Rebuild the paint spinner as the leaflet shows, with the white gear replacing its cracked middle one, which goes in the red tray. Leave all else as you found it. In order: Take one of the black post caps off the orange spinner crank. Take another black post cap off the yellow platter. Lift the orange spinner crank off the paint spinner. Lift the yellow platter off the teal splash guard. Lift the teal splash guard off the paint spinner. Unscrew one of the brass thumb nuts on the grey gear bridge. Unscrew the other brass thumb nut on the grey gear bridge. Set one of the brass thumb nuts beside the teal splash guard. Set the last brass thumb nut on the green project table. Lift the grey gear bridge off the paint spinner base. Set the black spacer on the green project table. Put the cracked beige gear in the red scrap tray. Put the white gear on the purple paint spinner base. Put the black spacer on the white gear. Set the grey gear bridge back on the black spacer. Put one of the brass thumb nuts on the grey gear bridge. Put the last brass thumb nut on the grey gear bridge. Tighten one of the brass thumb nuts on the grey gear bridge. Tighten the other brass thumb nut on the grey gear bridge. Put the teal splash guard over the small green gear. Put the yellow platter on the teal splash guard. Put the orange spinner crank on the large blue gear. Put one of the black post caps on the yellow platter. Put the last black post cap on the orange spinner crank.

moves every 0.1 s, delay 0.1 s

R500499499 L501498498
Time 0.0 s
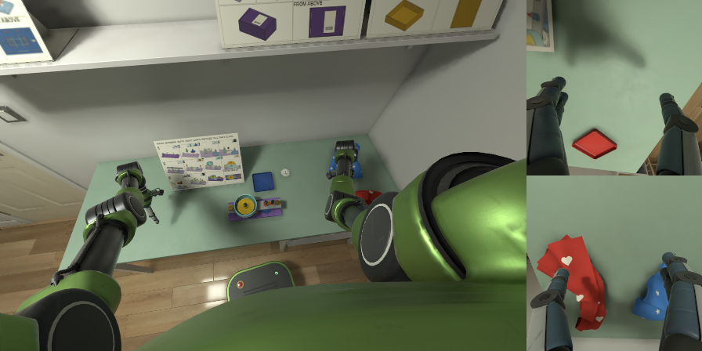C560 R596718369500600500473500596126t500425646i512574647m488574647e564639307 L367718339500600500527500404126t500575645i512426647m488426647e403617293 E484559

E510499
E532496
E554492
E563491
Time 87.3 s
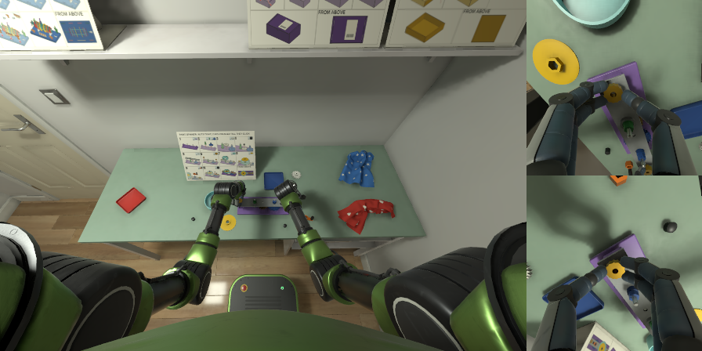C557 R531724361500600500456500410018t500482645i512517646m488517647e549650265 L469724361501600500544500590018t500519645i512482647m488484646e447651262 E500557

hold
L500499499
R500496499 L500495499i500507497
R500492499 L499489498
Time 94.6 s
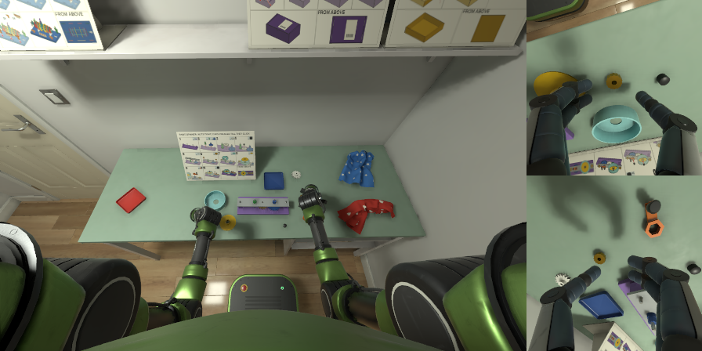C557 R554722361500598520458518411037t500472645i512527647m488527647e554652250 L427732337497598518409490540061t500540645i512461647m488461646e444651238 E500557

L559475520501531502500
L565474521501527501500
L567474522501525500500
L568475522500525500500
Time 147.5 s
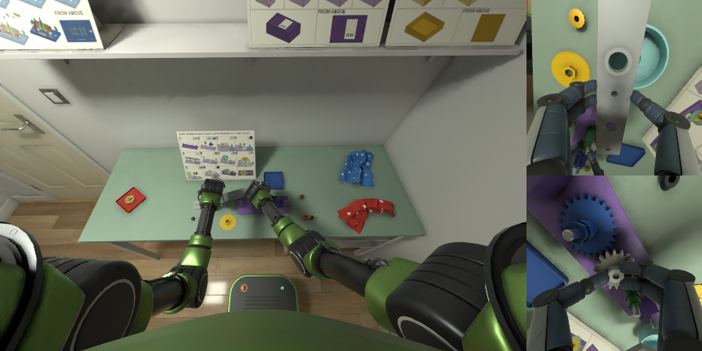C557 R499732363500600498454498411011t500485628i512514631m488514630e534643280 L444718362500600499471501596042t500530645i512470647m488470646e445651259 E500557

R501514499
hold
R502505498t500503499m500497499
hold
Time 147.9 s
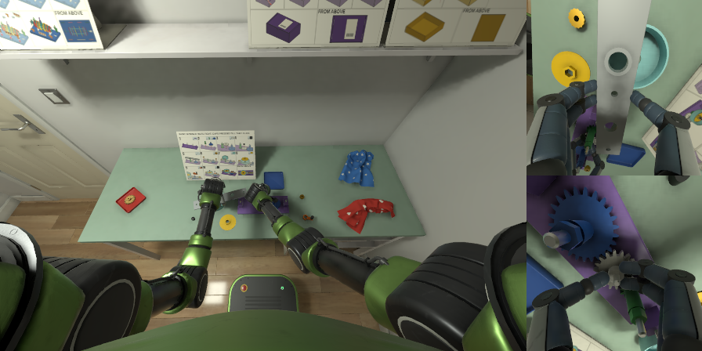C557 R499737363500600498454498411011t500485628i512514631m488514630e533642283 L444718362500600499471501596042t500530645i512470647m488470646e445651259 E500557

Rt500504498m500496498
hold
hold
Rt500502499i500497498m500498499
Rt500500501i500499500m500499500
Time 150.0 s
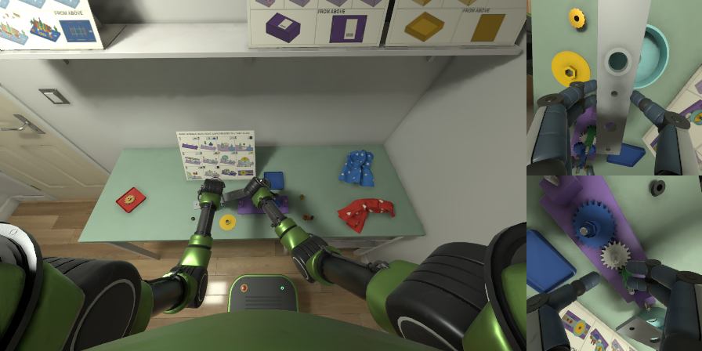C557 R499721363500600500454500411030t500475629i512522630m488522630e536645277 L444718362500600499471501596042t500530645i512470647m488470646e445651259 E500557

Rt500500501
R501495499i500501500
hold
hold
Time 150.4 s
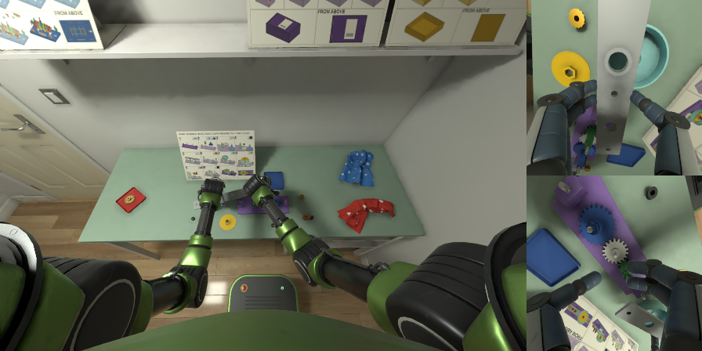C557 R499716362500600500453500411031t500475630i512523631m488523630e538646275 L444719362500600499471501596042t500530645i512470647m488470646e445651259 E500557

hold
Rt500495505i500506506m500506506
Rt500478515i500521515m500521515
Rt500460517i500539517m500539517
Rt500459511i500543510m500543510
hold
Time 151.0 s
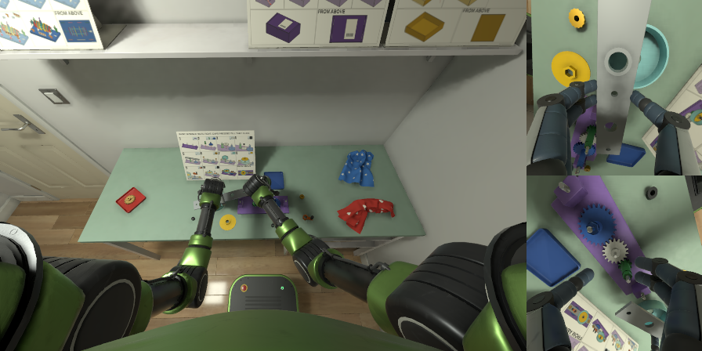C557 R499716362500600500453500411069t500456643i512543645m488543644e537646275 L444718362500600499471501596042t500530645i512470647m488470646e445651259 E500557

hold
Rt500493499i500505499m500505499
Rt500496499
R502499497t500502499i500496500m500496500
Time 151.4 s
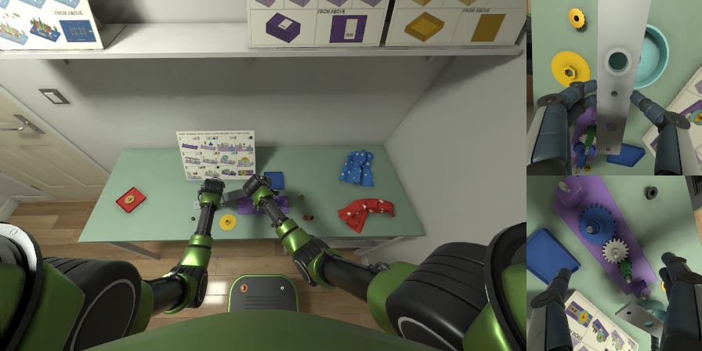C557 R499716362500600500453500411126t500427646i512573647m488573647e537646275 L444718362500600499471501596042t500530645i512470647m488470646e445651259 E500557

R507501485500499500500t500511500i500488500m500488500
R513503471500498500500t500511500
R518511460500497500500t500511499i500490499m500490499
R521520455500497500500t500510499i500490499m500490499
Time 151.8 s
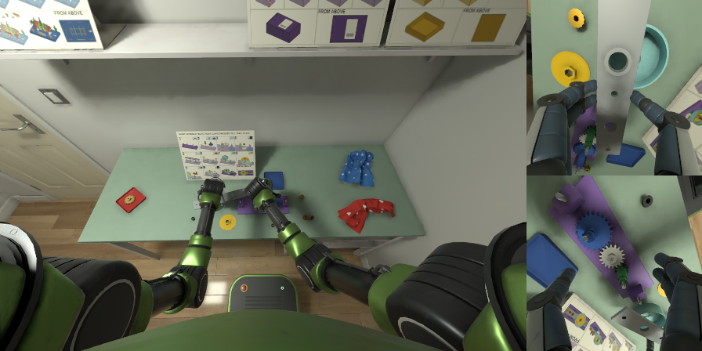C557 R502716357500600500455500411109t500436646i512562647m488562647e540647271 L444719362500600499471501596042t500530645i512470647m488470646e445651259 E500557

R522527454500497500500t500511500i500489500m500489500
R522531454500497500500t500512500i500488500m500488500
R522533455500497500500t500512500i500488500m500487500
R520532458t500512500i500488500m500488500
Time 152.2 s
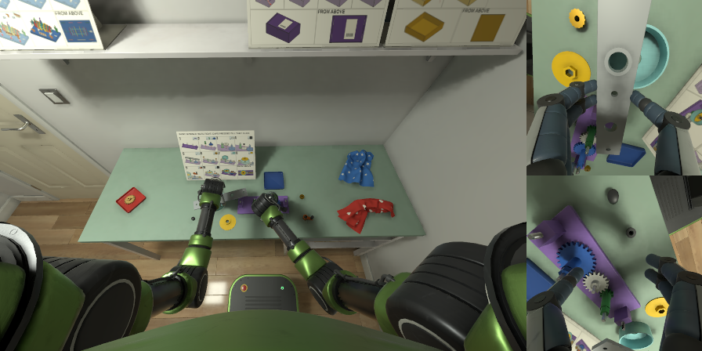C557 R508725344500600500458500409083t500449646i512550647m488549647e547651259 L444718362500600499471501596042t500530645i512470647m488470646e445651260 E500557

R514523469t500512500i500488500m500488500
R508513481500499500500t500512500i500488500m500488500
R503504492t500512500i500488500m500488500
Rt500512500i500488500m500488500
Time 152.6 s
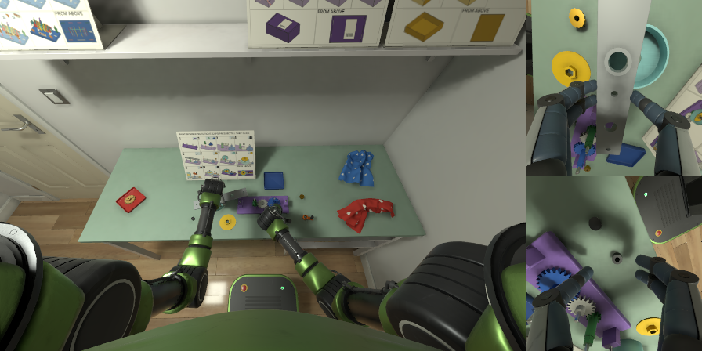C557 R512732334500600501459500409055t500463646i512536647m488535647e553652251 L444718362500600499471501596042t500530645i512470647m488470646e445651260 E500557

Rt500502500i500499500m500499500
Rt500505499i500496499m500496499
Rt500504500i500496500m500496500
Rm500495500
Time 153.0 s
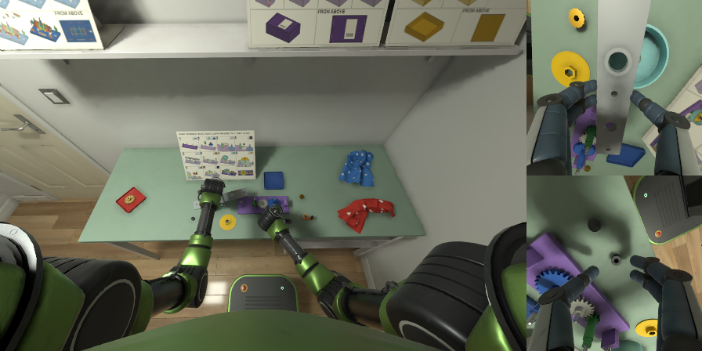C557 R512732334500600500459500409041t500470645i512530646m488529646e553652250 L444719362500600499471501596042t500530645i512470647m488470646e445651260 E500557

Rt500504500i500496500m500496500
R500503499i500499500m500499500
R500512499t500501500i500499500
R500519499t500502500i500498500m500499500
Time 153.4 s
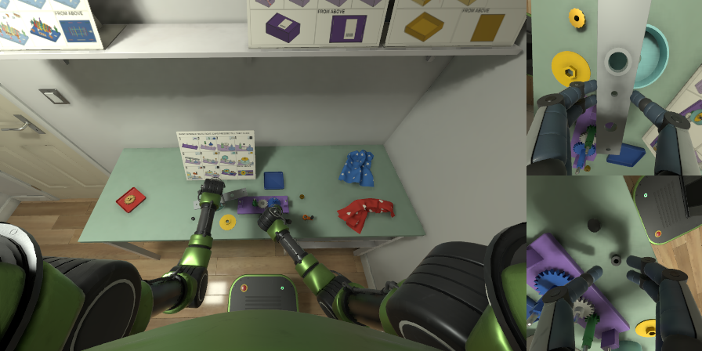C557 R512732334500600500459500409033t500475645i512525646m488525646e553652250 L444718362500600499471501596042t500530645i512470647m488470646e445651260 E500557

R500521499t500505498i500496499m500496499
R500517499t500499500i500499500m500499500
R500511499t500499500
hold
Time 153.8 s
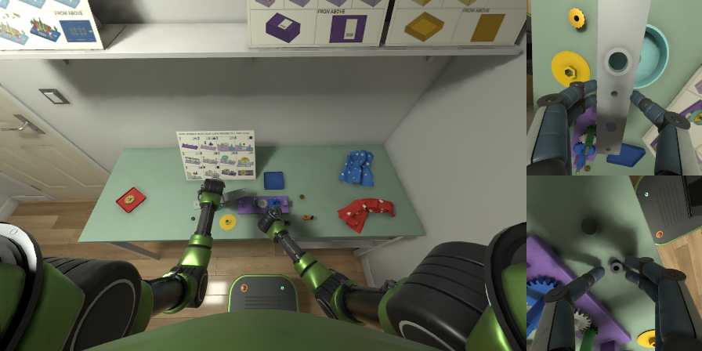C557 R512739334500600500459500409028t500477645i512523646m488523646e552652252 L444718362500600499471501596042t500530645i512470647m488470646e445651260 E500557

R500501499
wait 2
Rt500504500i500496500m500496500
hold
Ri500495500m500496500
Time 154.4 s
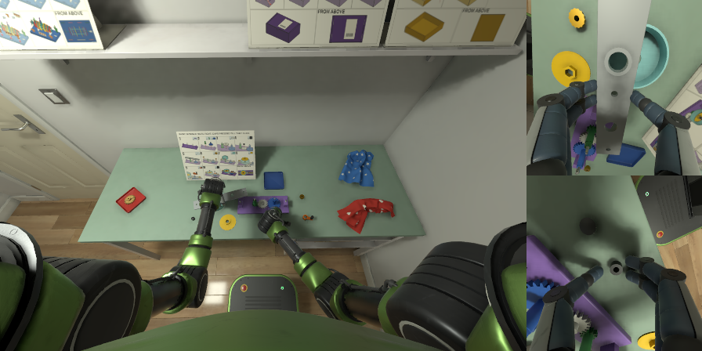C557 R512739334500600500459500409029t500476645i512523646m488523646e552652252 L444718362500600499471501596042t500530645i512470647m488470646e445651260 E500557

Rt500504500i500495500m500496500
Rt500504500i500496500m500496500
Rt500504500i500495500m500496500
Rt500504500i500495500m500496500
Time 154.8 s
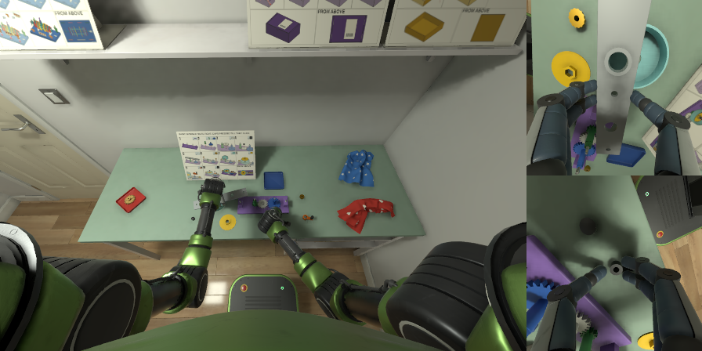C557 R512739334500600500459500409019t500481645i512517646m488518646e552652252 L444718362500600499471501596042t500530645i512470647m488470646e445651260 E500557

Rt500504500m500496500
Rt500504500i500495500m500496500
Rt500504500i500495500m500496500
Rt500499500i500500499m500495500
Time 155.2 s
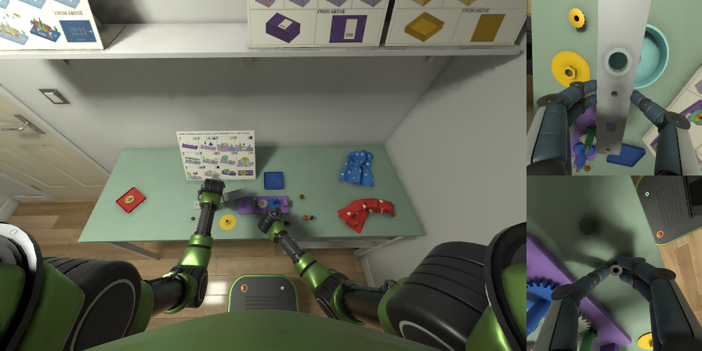C557 R512739334500600500459500409011t500485645i512513647m488514646e552652252 L444718362500600499471501596042t500530645i512470647m488470646e445651260 E500557

Rt500502499i500498499m500499499
Rt500507497i500495498m500497498
Rt500510496i500493498m500496498
R500498499t500508497i500494498
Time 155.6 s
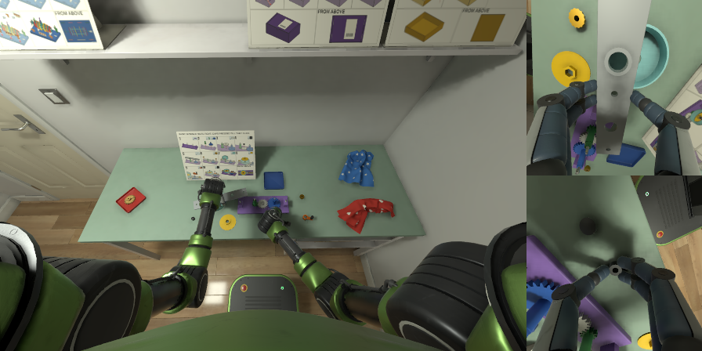C557 R512739334500600500459500409009t500486645i512513646m488512646e552652252 L444718362500600499471501596042t500530645i512470647m488470646e445651260 E500557

R500493499t500506498
R499485502
R495473511
R490465522
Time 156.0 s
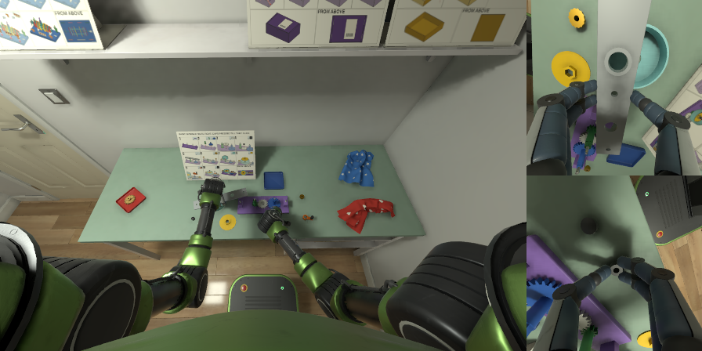C557 R512738334500600500459500409008t500487645i512513647m488512646e552652252 L444718362500600499471501596042t500530645i512470647m488470646e445651260 E500557

R483461536
R479462546
R476466553
R475473554
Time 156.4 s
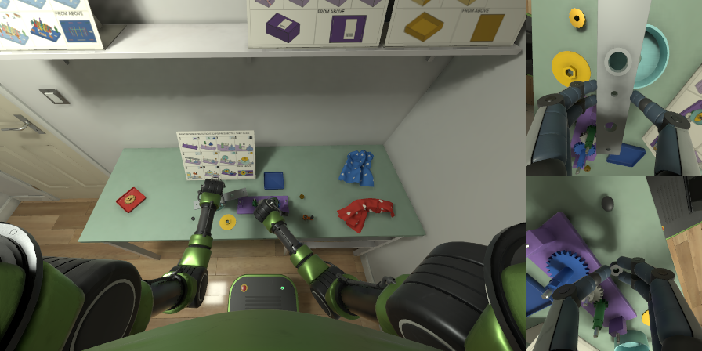C557 R508727344500600501460500409008t500487645i512513647m488512646e548651258 L444718362500600499471501596042t500530645i512470647m488470646e445651260 E500557

R477486550
R481497540
R489501525
R494501512t500507497i500492497m500495498
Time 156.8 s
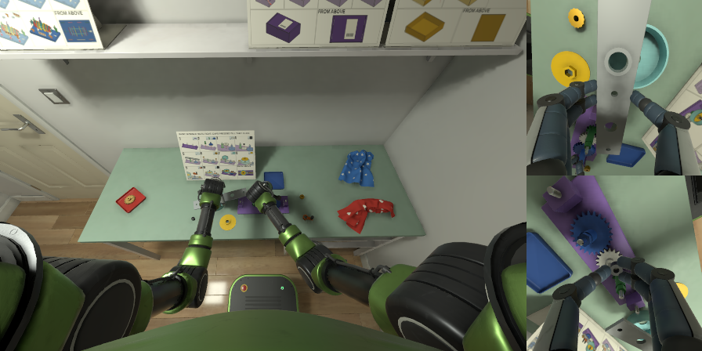C557 R500721360500600500459500409008t500487645i512513647m488512646e539647272 L444719362500600499471501596042t500530645i512470647m488470646e445651259 E500557

Rt500506498i500493497m500496498
hold
hold
Ri500494498
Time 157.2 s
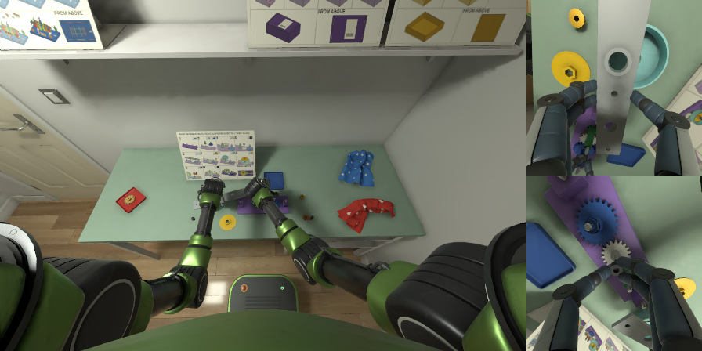C557 R499722363500600500459500409008t500487645i512512646m488512646e537646276 L444718362500600499471501596042t500530645i512470647m488470646e445651259 E500557

R501501499
R501507499497500500500
R501512499496500500500
R501513499496500500500
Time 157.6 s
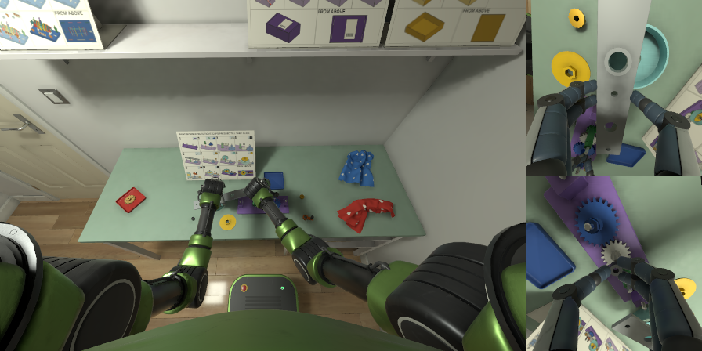C557 R499722363500600500459500409008t500487645i512512646m488512646e537646276 L444718362500600499471501596042t500530645i512470647m488470646e445651259 E500557

R501511499
R501509499
R501507499
R500504499
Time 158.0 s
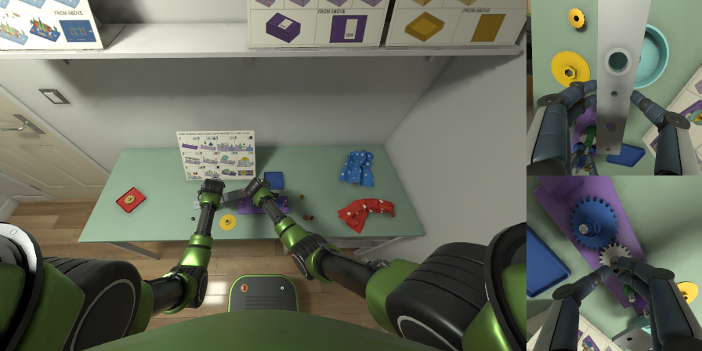C557 R499726363500600496459496409008t500487645i512512646m488512646e536644278 L444719362500600499471501596042t500530645i512470647m488470646e445651259 E500557

hold
R500500499
hold
hold
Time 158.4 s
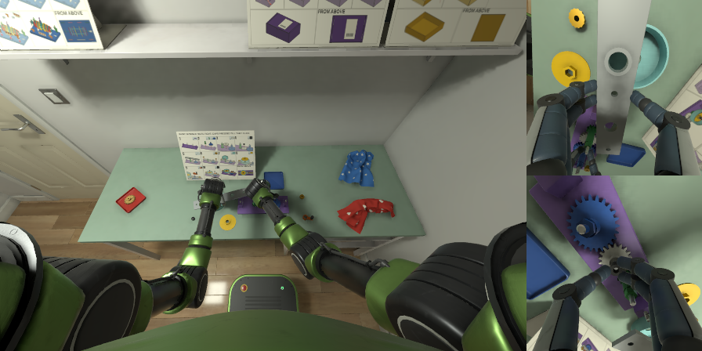C557 R499728363500600496459496409008t500487645i512512647m488512646e535644279 L444718362500600499471501596042t500530645i512470647m488470646e445651259 E500557

R501502499
R501505499
R501508499
R501508499
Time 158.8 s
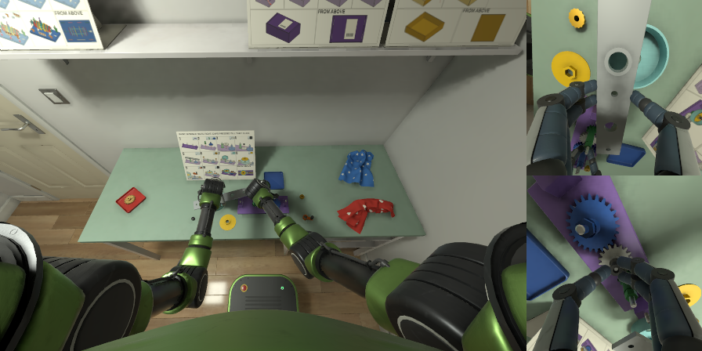C557 R499729363500600496460496409008t500487645i512512647m488512646e535644279 L444718362500600499471501596042t500530645i512470647m488470646e445651259 E500557

R500506499
hold
hold
hold
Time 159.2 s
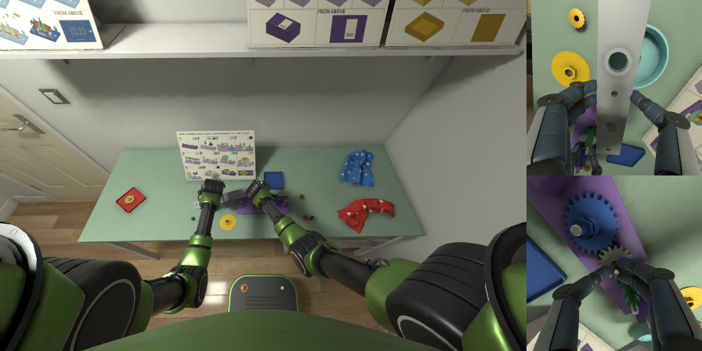C557 R499731363500600496459496409008t500487645i512512647m488512646e535644280 L444718362500600499471501596042t500530645i512470647m488470646e445651259 E500557

hold
Rt500503499i500497499m500498500
Rt500501500i500499500m500499500
Rt500498500i500502500m500502500
Rt500497500i500503500m500503500
Rt500496500i500504500m500504500
Rt500492500i500509500m500509500
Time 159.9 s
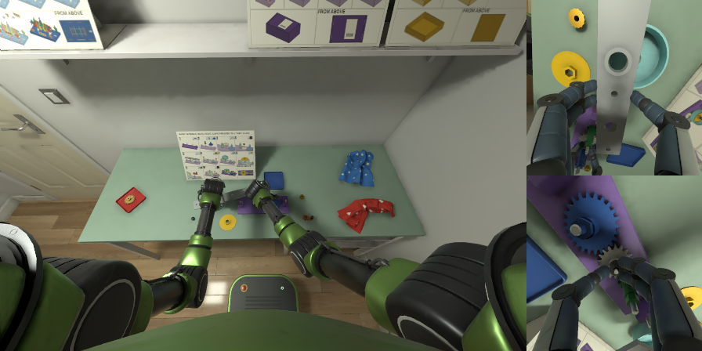C557 R499731363500600496459496409012t500485645i512514647m488514646e535644280 L444718362500600499471501596042t500530645i512470647m488470646e445651259 E500557

Rt500492500
hold
Rm500503500
hold
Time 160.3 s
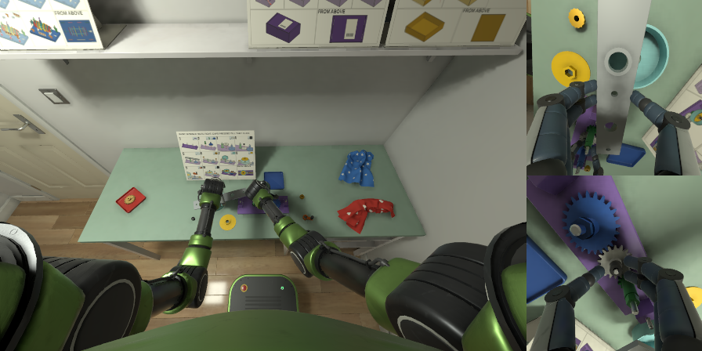C557 R499731363500600496459496409027t500477645i512522647m488522646e535644280 L444718362500600499471501596042t500530645i512470647m488470646e445651259 E500557

R501492499
R501478499
R502465499
R505457499500501500500
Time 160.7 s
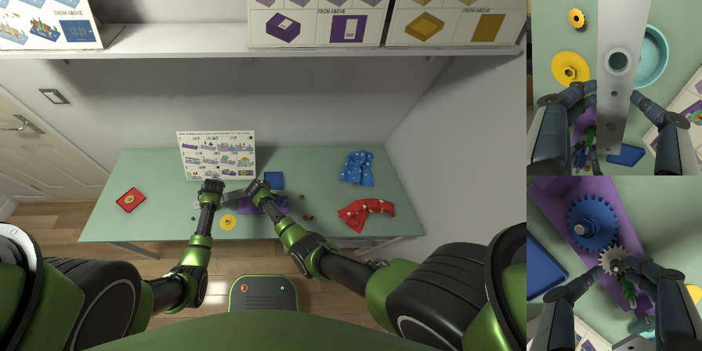C557 R499727363500600496459497409029t500476645i512523647m488523646e535644279 L444719362500600499471501596042t500530645i512470647m488470646e445651259 E500557

R517460499500502500500 L511496499500501500500
R536472498500504499500 L530492499500504500500
R553484499501506499500 L549489500500507500500
R564493498501507500500 L561489500500509500500
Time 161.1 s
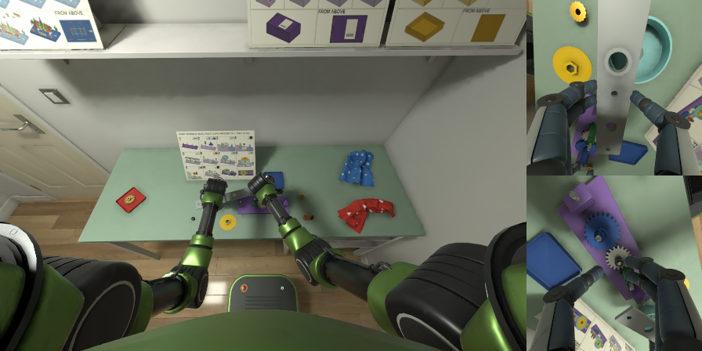C557 R506716363500600497457497410030t500476645i512523647m488523646e539646275 L449717362500600499473501596042t500530645i512470647m488470646e446651259 E500557

R569499498502508500500 L565491499500509500500
R570504498502508500500 L567494499500509500500
R569508498502508500500 L566496498500509500500
R568511499502508500500 L567497499500510500500
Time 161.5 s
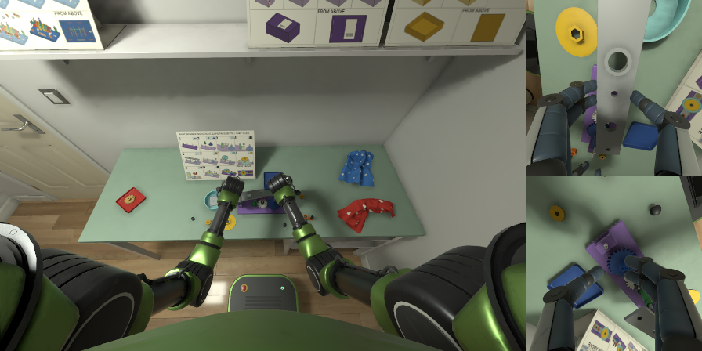C557 R526716363500600498450498414030t500476645i512523647m488523646e546649268 L469715362500600499483501599042t500530645i512470647m488470646e448651262 E500557

R568514498502508499500 L566498499500510499500
R568516498502508499500 L566499499500510499500
R556515498501506499500 L558504499500508499500
R536509498501504499500 L544512499500506499500
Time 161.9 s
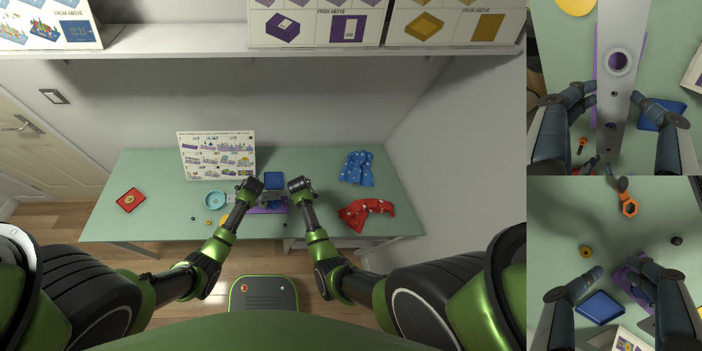C557 R548720363499600500442500418030t500476645i512523647m488523646e551650264 L490715362500600499494501600042t500530645i512470647m488470646e453649267 E500557

L527518498
L513520498
L504516498
L500509499501501500500
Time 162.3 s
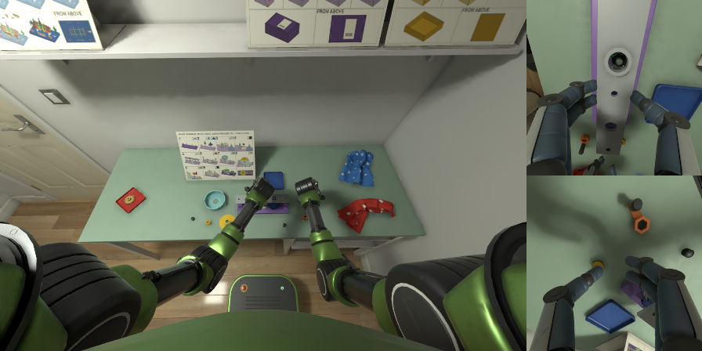C557 R554722362500600500440500420030t500476645i512523647m488523646e552650263 L499720362500600499498501600042t500530645i512470647m488470646e457648270 E500557

hold
hold
L500500499500500500500
hold
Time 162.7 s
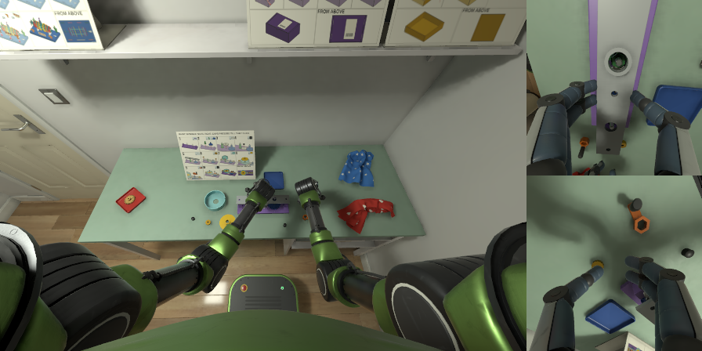C557 R554722362500600500440500420030t500476645i512523647m488523646e553650263 L499722362500600500498500600042t500530645i512470647m488470646e457648271 E500557

hold
hold
hold
R499499500
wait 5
L500503500
L500508500
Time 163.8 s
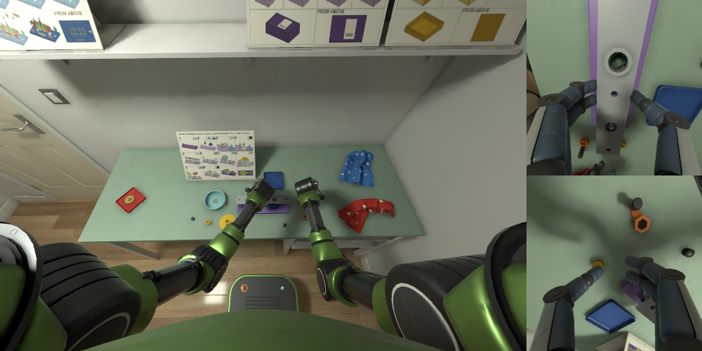C557 R554722363500600500440500420030t500476645i512523647m488523646e553650264 L499722362500600500498500600042t500530645i512470647m488470646e457648271 E500557

L500511500
L499511499
L499507499
hold
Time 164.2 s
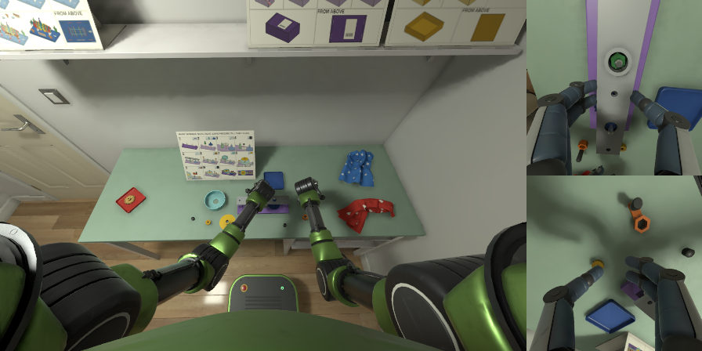C557 R554722363500600500440500420030t500476645i512523647m488523646e553650264 L499725362500600499498501600042t500530645i512470647m488470646e458648272 E500557

hold
hold
L500505499
L500510499
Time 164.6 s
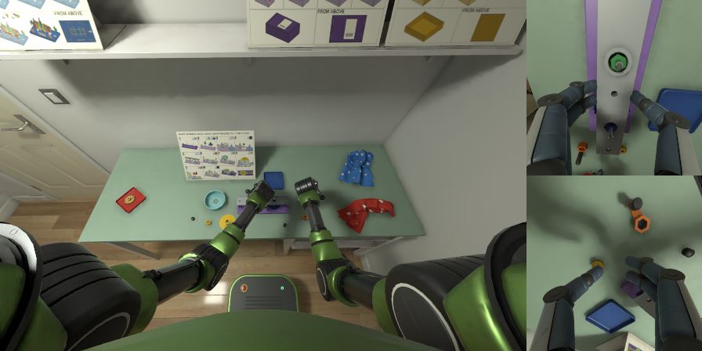C557 R554722363500600500440501420030t500476645i512523647m488523646e553650264 L499726362500600500498500600042t500530645i512470647m488470646e458647272 E500557

L500510499
hold
hold
hold
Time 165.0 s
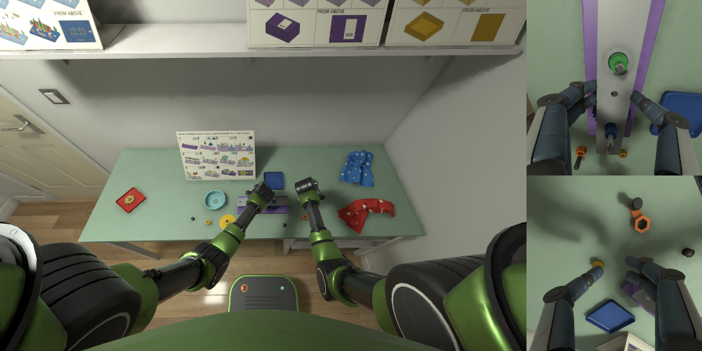C557 R554722363500600500440500420030t500476645i512523647m488523646e553650264 L499729362500600499498501600042t500530645i512470647m488471646e458647273 E500557

hold
Lt500492499i500507499m500507499
Lt500499500i500500501m500500501
Lt500501500i500498500m500498500
Lt500502500i500497500m500497500
Lt500504499i500496499m500497499
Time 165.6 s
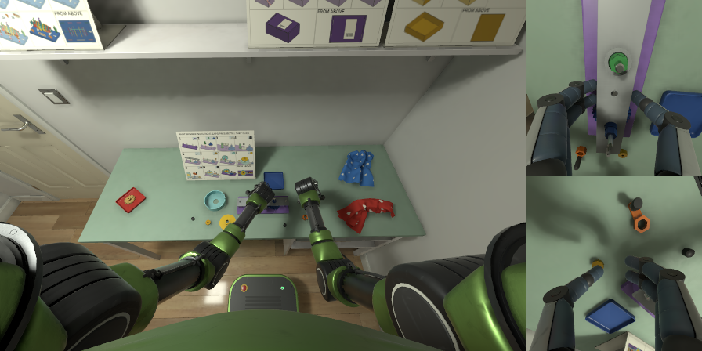C557 R554722363500600500440500420030t500476645i512523647m488523646e553650264 L499729362500600500498500600046t500532646i512469647m488469647e458647273 E500557

Lt500508500i500492500m500493500
hold
Li500495500
hold
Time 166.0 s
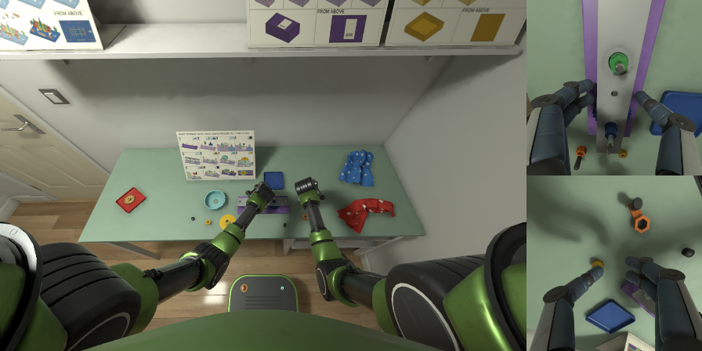C557 R554722363500600500440500420030t500476645i512523647m488523646e553650264 L499729362500600500498500600060t500539646i512462647m488463647e458647273 E500557

hold
L499493499m500499500
L499482499
L500470499
L500461499
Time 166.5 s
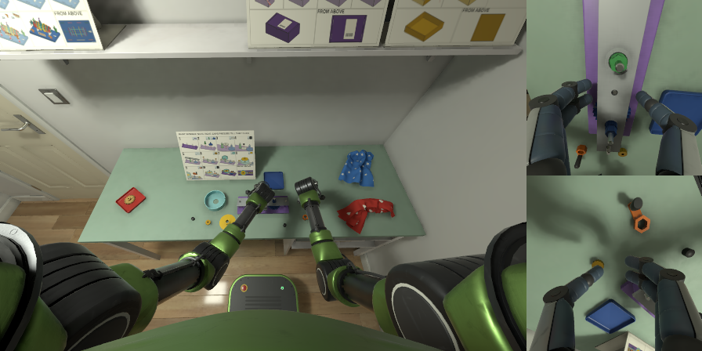C557 R554722363500600500440500420030t500476645i512523647m488523646e553650264 L499727362500600500498500600062t500540646i512461647m488461647e458647272 E500557

L500463499
L499475498
L499487499
hold
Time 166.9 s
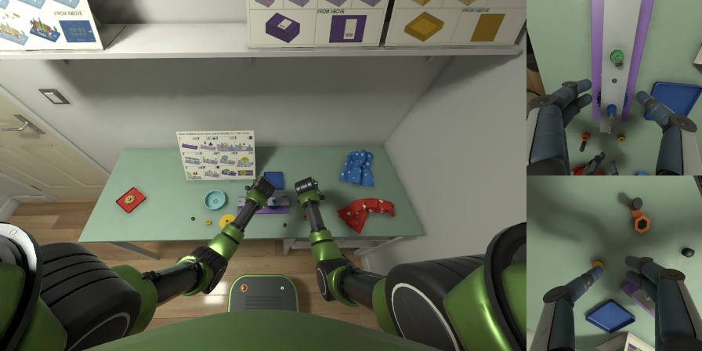C557 R554722363500600500440500420030t500476645i512523647m488523646e553650264 L499717362500600500498500600062t500540646i512461647m488461647e457648270 E500557

hold
hold
hold
hold
R500508511t500496501i500504500m500504501 L500498499t500496500i500504500m500504500
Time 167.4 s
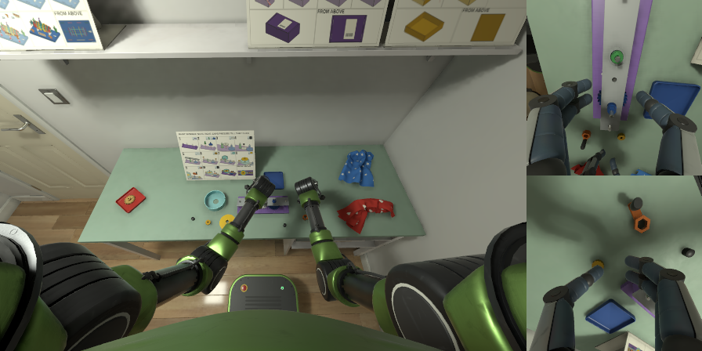C557 R554722363500600500440500420030t500476645i512523647m488523646e553650264 L499716362500600499498500600062t500540646i512461647m488461647e457648270 E500557

R501518523 L500496499500496500500t500488500i500512500m500512500
R502525534t500496500m500504500 L500496499500478500500t500492500i500508500m500508500
R502526535 L500498499500458500500t500495499i500504499m500504499
R501519526 L500499500500441500500t500497500i500503500m500503500
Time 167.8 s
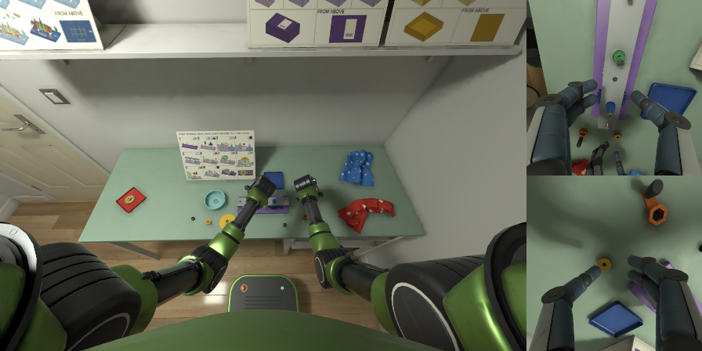C557 R555728370500600500440500420037t500472646i512527647m488526647e552649271 L499715362500600499487501599045t500532646i512469647m488469647e457648271 E500557

L500499500500433500500t500495499i500504499m500503499
L500498500501430501500t500489498i500508499m500508499
L499498499501430501500t500498500i500501500m500501500
L499498499500429502500t500494498i500505499m500505499
